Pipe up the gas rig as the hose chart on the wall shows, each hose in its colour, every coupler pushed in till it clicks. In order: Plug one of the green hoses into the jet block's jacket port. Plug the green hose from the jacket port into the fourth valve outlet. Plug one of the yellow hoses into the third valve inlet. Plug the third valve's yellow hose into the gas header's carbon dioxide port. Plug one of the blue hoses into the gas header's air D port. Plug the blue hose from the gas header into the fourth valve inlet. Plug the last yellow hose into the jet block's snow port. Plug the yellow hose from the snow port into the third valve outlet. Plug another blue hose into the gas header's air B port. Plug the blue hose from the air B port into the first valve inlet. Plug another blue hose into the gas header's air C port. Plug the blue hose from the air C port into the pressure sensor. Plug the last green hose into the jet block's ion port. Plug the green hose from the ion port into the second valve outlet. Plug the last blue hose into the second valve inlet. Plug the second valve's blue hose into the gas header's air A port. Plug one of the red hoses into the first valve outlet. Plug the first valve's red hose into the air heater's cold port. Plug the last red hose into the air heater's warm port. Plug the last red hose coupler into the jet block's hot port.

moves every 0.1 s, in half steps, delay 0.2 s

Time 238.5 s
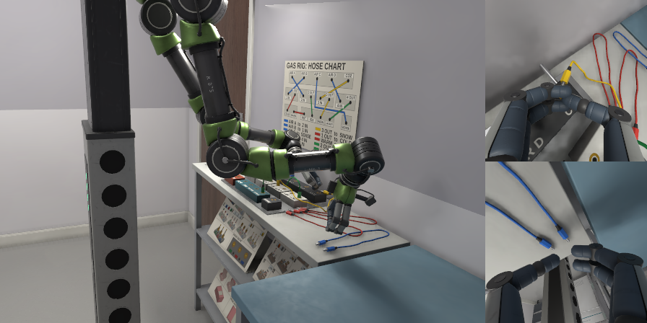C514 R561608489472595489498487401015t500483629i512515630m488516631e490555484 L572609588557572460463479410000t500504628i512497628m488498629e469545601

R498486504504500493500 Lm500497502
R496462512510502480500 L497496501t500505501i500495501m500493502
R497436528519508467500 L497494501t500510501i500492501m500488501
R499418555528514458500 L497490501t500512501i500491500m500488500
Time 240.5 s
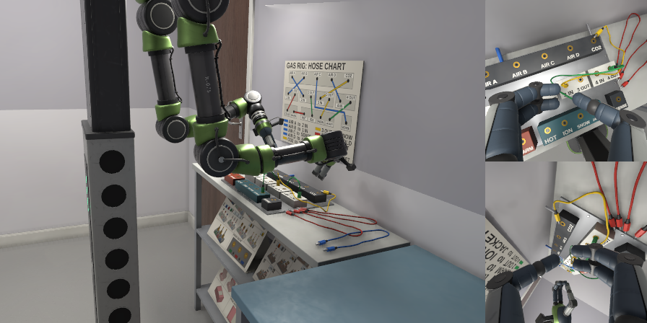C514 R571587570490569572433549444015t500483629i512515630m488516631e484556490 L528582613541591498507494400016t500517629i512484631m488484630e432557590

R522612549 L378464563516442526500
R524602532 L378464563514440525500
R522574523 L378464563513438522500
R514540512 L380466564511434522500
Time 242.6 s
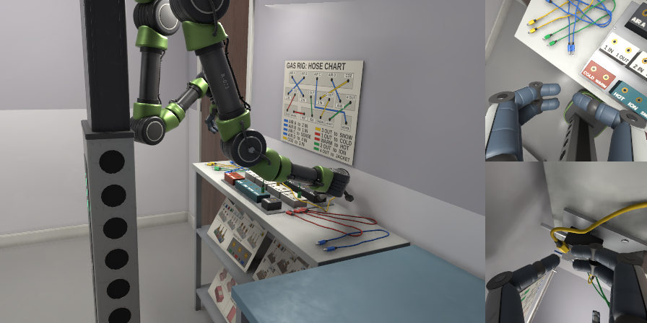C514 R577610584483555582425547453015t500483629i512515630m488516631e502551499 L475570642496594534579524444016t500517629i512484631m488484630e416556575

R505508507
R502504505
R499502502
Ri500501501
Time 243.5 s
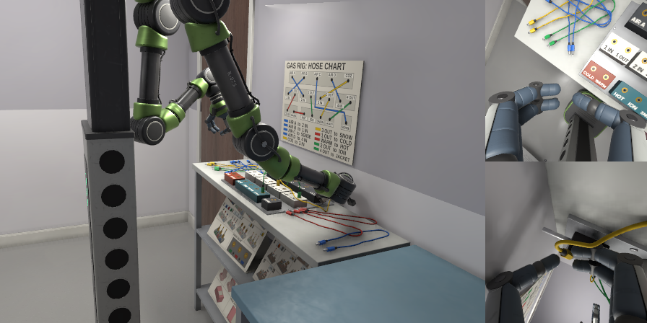C514 R579611585480552583425546453014t500484629i512515630m488515630e507548501 L475570642496594534579524444016t500517629i512484631m488484630e416556575

Rt500505500i500495500m500495500
Rt500499500i500501500m500495500
Rt500499499i500501500m500495500
Rt500499499m500495500
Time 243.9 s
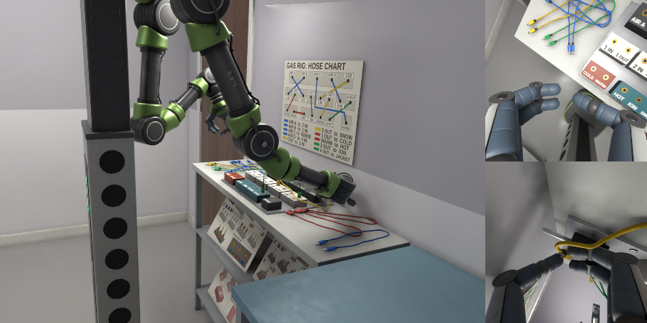C514 R579611585480552583425546453006t500488630i512512630m488510631e507549501 L475570642496594534579524444016t500517629i512484631m488484630e416556575

Rt500504499i500498500m500500499
Rt500506498i500497500m500500499
Rt500507497i500496499m500500498
Rm500499499
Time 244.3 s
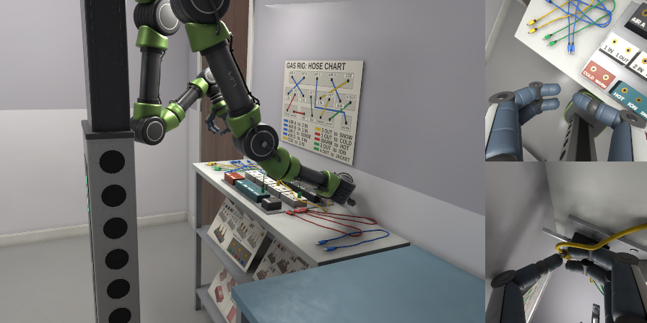C514 R579611585480552583425547453003t500488629i512512630m488506630e507549501 L475570642496594534579524444016t500517629i512484631m488484630e415556575

Rt500504498
hold
hold
hold
hold
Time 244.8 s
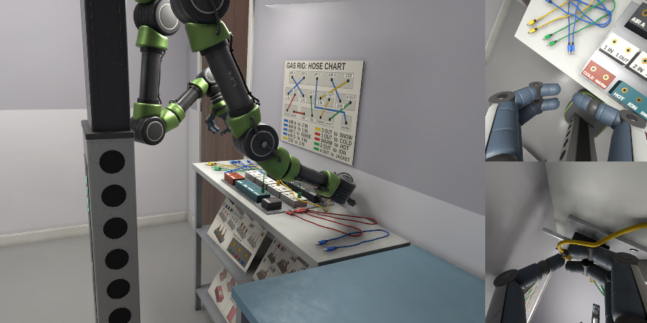C514 R579611585480552583425547453002t500490629i512512630m488505629e507549501 L475570642496594534579524444016t500517629i512484631m488484630e415556575

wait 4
R496496500
R493490496
R490480493
R490466488t500502500i500495498
R490462488i500494497
hold
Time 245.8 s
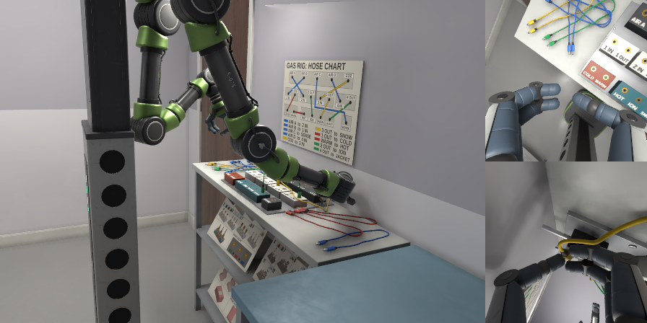C514 R578609585480552583425546453002t500490629i512512631m488505629e504550500 L475570642496594534579524444016t500517629i512484631m488484630e415556575

R496484495
hold
hold
hold
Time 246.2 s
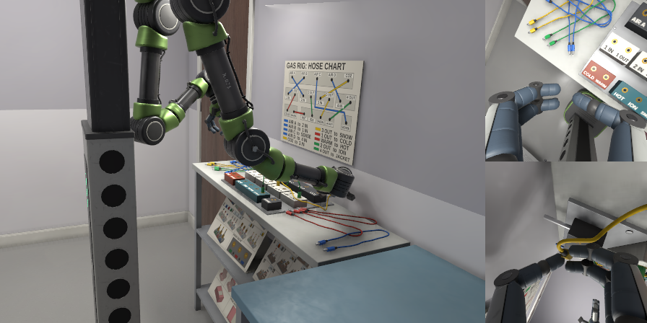C514 R577606584480552583425547453002t500489630i512512631m488505629e502551499 L475570642496594534579524444016t500517629i512484631m488484630e415556575

hold
R496474495497498492500
R492454494495494484500t500507496i500491495m500497499
R489440490488488471500t500513491i500487492m500493496
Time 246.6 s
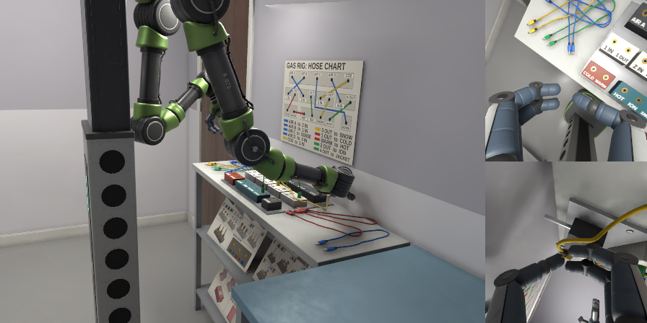C514 R577606584480552583425547453002t500489630i512512631m488505629e502551499 L475570642496594534579524444016t500517629i512484631m488484630e415556575

R484444487482482460500t500515488i500484489m500491494
R483456485478478451500t500513490
R481470484476476445500t500512493i500481488m500494497
R481478484476474445500m500494497
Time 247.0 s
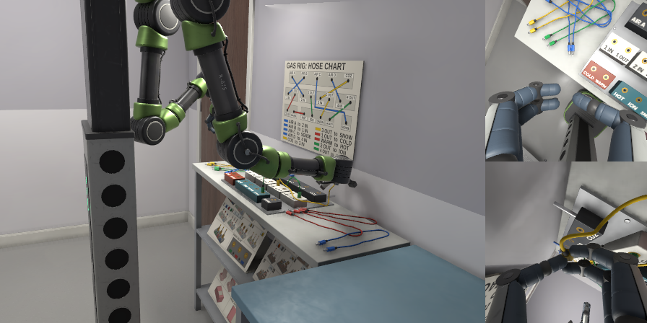C514 R576596582485563577440556443000t500493626i512513631m488500626e495553496 L475570642496594534579524444016t500517629i512484631m488484630e415556575

R480482486478474446500i500481487
R480484487478474446500t500513492i500480486m500494496
R480486490479474444500
R479486492481474445500t500513493i500479486m500494496
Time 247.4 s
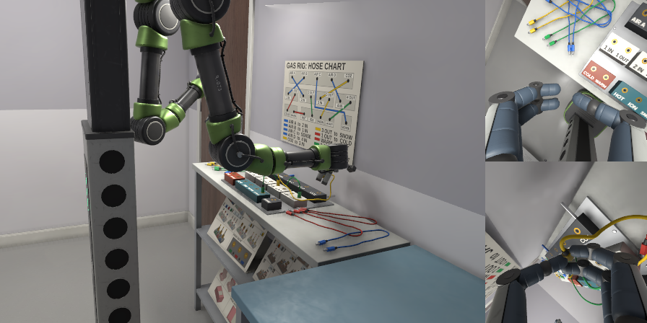C514 R573594579495574567464562430000t500493627i512513631m488500626e492554495 L475570642496594534579524444016t500517629i512484631m488484630e415556575

R478488495481474445500
R477486497483474446500
R478488500481474445500i500478485m500493496
R478488500483472446500
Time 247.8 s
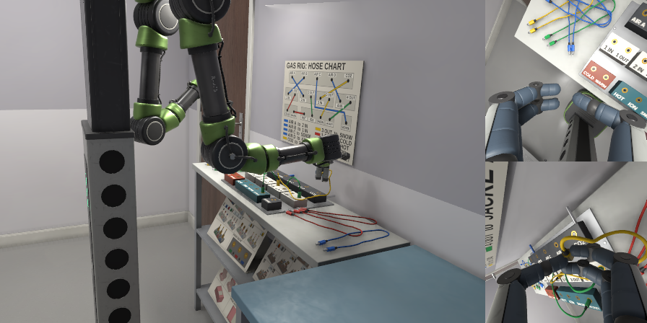C514 R570592578512581558499558419000t500494627i512513631m488500627e486556493 L475570642496594534579524444016t500517629i512484631m488484630e416556575

R477490502483472444500
R479496503483472444500
R478504504483472444500i500478483
R483526507483472446500t500516488i500481489m500493495
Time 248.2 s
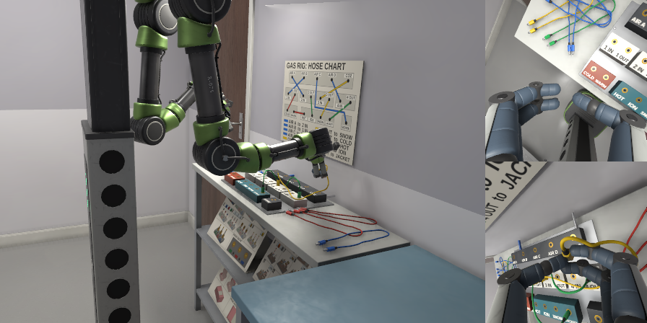C514 R567591578529580553528546416000t500494627i512513632m488499627e481557491 L475570642496594534579524444016t500517629i512484631m488484630e416556575

R486546511486472448500
R493560510488478458500
R497560510492486471500
R500542504
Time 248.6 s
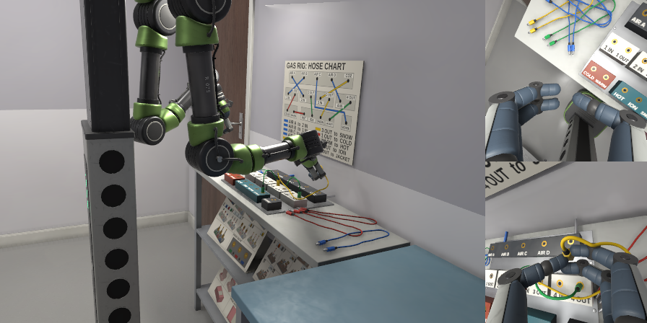C514 R565597580544573552552526419000t500494627i512513632m488499627e477557490 L475570642496594534579524444016t500517629i512484631m488484630e416556575

R499522502498496495500
hold
R498500499
hold
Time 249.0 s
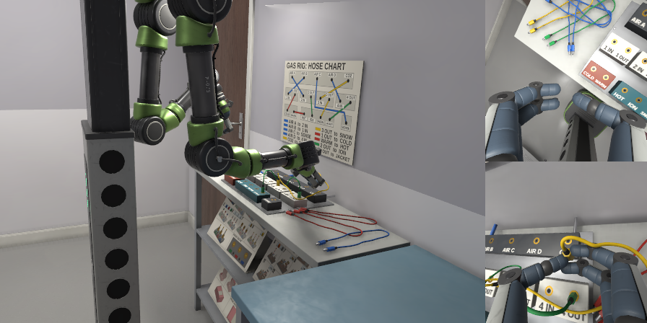C514 R565602581547571552556521420000t500494627i512513632m488499627e477557490 L475570642496594534579524444016t500517629i512484631m488484630e416556575

hold
R512500511
R526502524499500497500
R534506535499498497500
R535510536497498496500
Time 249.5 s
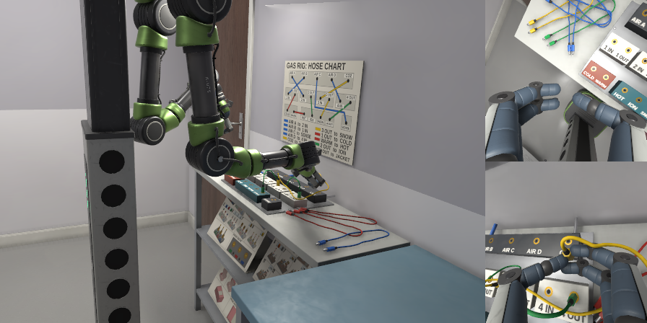C514 R566602581547571552556521420000t500494627i512513632m488499627e478557490 L475570642496594534579524444016t500517629i512484631m488484630e416556575

R527516530
R519520521498496499500
R507520513
R504516506
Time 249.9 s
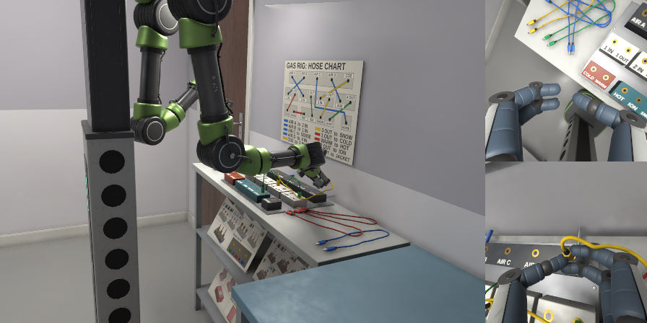C514 R572604587547571552557519420000t500494627i512513632m488499627e485556495 L475570642496594534579524444016t500517629i512484631m488484630e416556575

R501512503
R499510502
R498508499
R496506498
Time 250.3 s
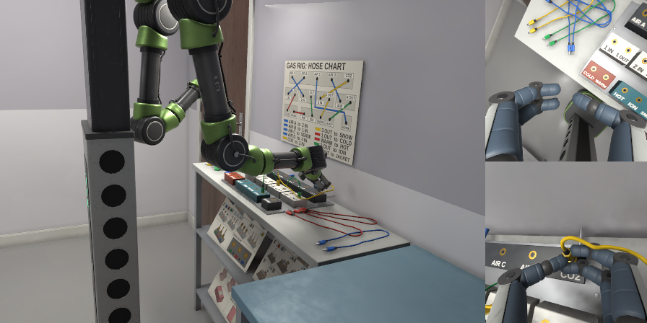C514 R573607589547572552559519421000t500494627i512513632m488499627e487555497 L475570642496594534579524444016t500517629i512484631m488484630e415556575

R494506495
R492504494
R492502494
hold
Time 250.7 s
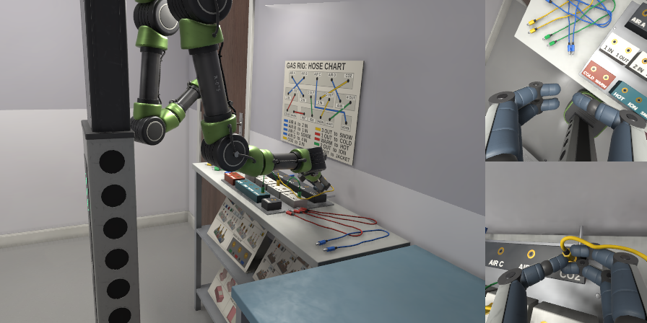C514 R572609589547571552559519421000t500494627i512513632m488499627e487555497 L475570642496594534579524444016t500517629i512484631m488484630e416556575

hold
hold
R496504495
R494506495
R493508492
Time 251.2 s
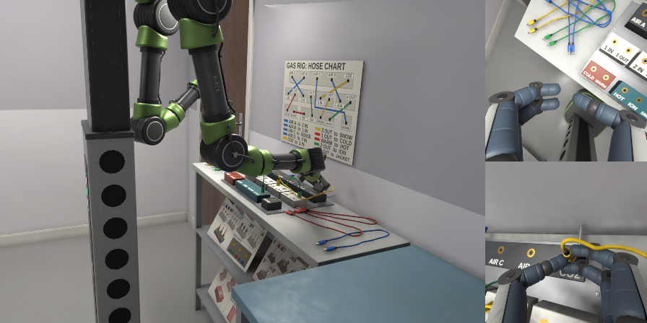C514 R572609588547571552559519421000t500494627i512513632m488499627e487555497 L475570642496594534579524444016t500517629i512484631m488484630e416556575

R491510491
R492512494
hold
R495510497
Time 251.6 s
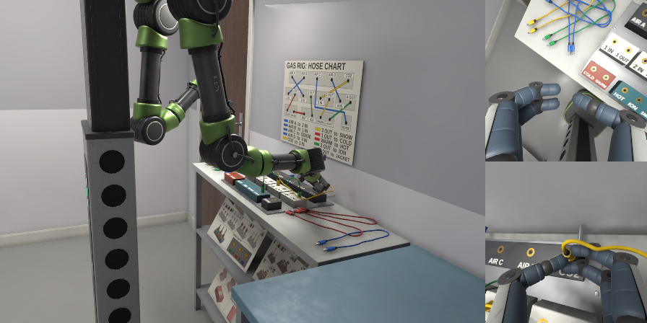C514 R572609588547571552559519421000t500494627i512513632m488499627e486555496 L475570642496594534579524444016t500517629i512484631m488484630e416556575

R495510497
hold
hold
R493508496
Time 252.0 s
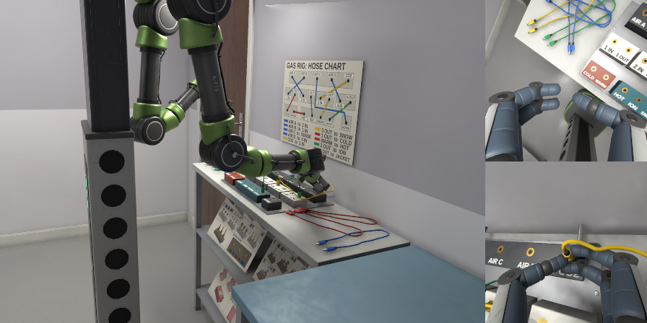C514 R572609588547571552559519421000t500494627i512513632m488499627e486555497 L475570642496594534579524444016t500517629i512484631m488484630e416556575

hold
R490508497
R490512497
R494512499
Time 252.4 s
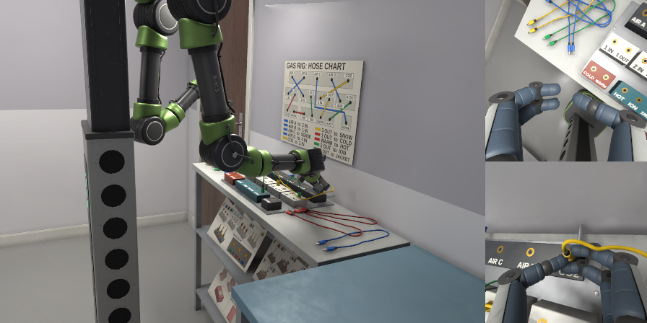C514 R572609588547571552559519421000t500494627i512513632m488499627e486555496 L475570642496594534579524444016t500517629i512484631m488484630e416556575

R496512498499500502500
R497512496
R496512491
R494506490
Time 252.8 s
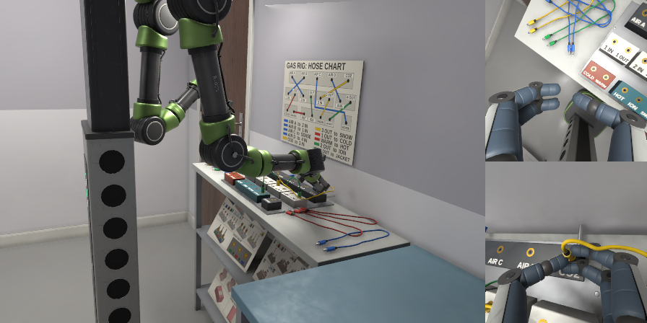C514 R572609588547571552559519421000t500494627i512514632m488499627e486555497 L475570642496594534579524444016t500517629i512484631m488484630e416556575

R489506490
R492506494
R495506497
hold
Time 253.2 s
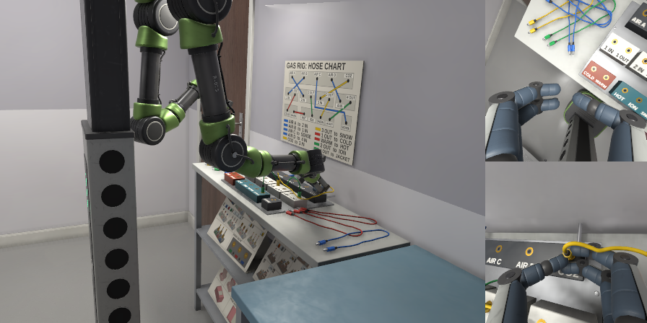C514 R572610588547571552559519421000t500494627i512514633m488499627e486555496 L475570642496594534579524444016t500517629i512484631m488484630e416556575

hold
hold
R498506499
R499508502
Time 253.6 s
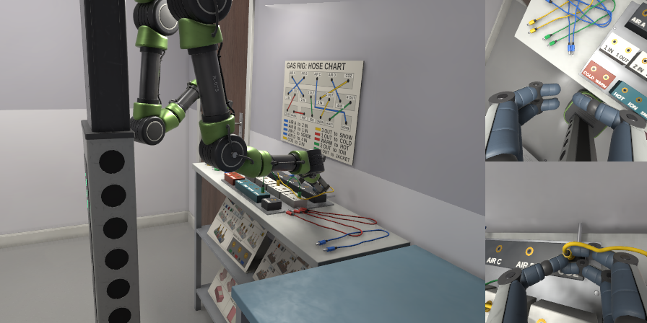C514 R572609588547571552558519421000t500494627i512514633m488499627e486555496 L475570642496594534579524444016t500517629i512484631m488484630e415556575

R499510502
R500512500
R501514498
R501514498
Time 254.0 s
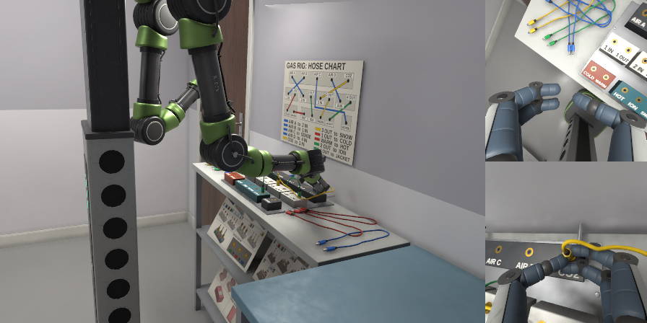C514 R572610588547571552558519421000t500494627i512514633m488499627e487555497 L475570642496594534579524444016t500517629i512484631m488484630e416556575

hold
hold
R497512496
hold
